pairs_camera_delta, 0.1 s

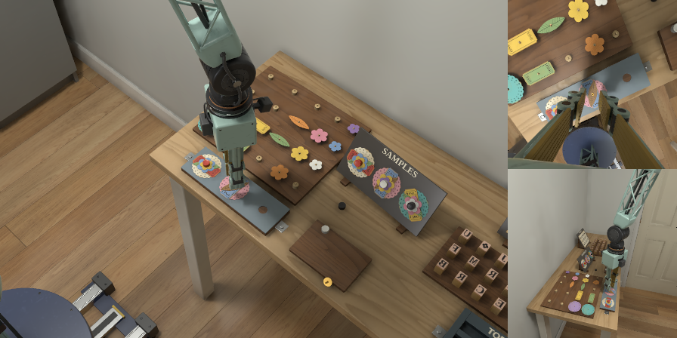R -43 11 1369, 1 59 81, 23 78 -58, 29. Base. Camera 1185, -1 -58 -81

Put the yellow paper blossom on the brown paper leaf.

position x=+26 y=-12 z=+9 rotation rx=+0.1 ry=+5.5 rz=+7.7 grip=+19 | base forward=+0 left=+0 turn_left=+0.0
